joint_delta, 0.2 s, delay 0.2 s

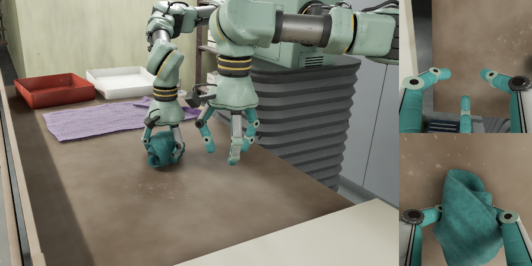R joints 91 -15 -109 60 -105 88 -56, 497 155 15, 0 0 -100, 24 -97 0, 36, tips 0 -33 146, 20 12 146, -19 11 146. L joints 100 66 -95 96 -123 114 -58, 475 428 135, 0 -1 -100, 64 -77 1, 56, tips 0 36 147, 31 -18 146, -31 -18 146. Torso joints 324. Base. Camera 838 1010 440, -42 -83 -37, -89 45 2

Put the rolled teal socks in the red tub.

R563513519536517535503499t500501500i500500501m500501500 L500500500501500500500490t500494500i496502500m504502500 B500500500
